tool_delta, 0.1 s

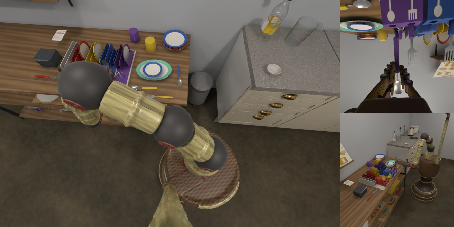R -336 632 520, 13 -1 99, -99 -4 13, 13. Base. Camera 833, 1 92 40, 100 -1 0

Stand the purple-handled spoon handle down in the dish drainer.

R511504498495501496487 B500500500
